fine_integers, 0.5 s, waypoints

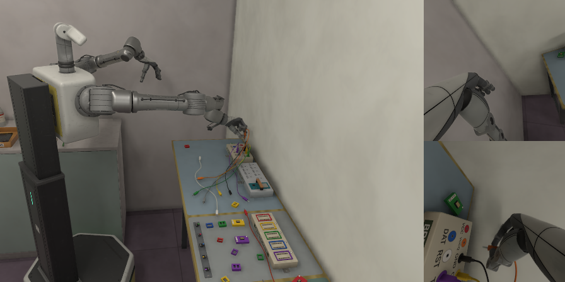R 863 -356 110, 24 -76 -61, 97 24 9, 0, tips 18 39 121, 20 60 124, 7 49 68, -11 47 60. L 636 224 334, 0 0 -100, -100 0 0, 104, tips 9 10 133, 25 -112 135, 7 -113 135, -11 -113 131. Base. Camera -528 -1481 901, 64 64 -42, 72 -69 5
86330,-35621,11050,14555,17753,-6169,0,1788,3925,12140,1987,6017,12372,713,4871,6763,-1081,4710,6026,63637,22399,33434,22205,-22207,-27,10370,877,991,13309,2491,-11246,13485,652,-11256,13531,-1135,-11319,13130,0,0,0

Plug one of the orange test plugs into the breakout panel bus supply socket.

86348,-35568,10791,14557,17750,-6173,18,1788,4935,11749,2110,5103,11951,714,4869,6772,-1079,4707,6034,63642,22417,33431,22204,-22206,-27,10370,877,991,13309,2492,-11246,13485,653,-11256,13531,-1135,-11319,13130,-1,-13,1
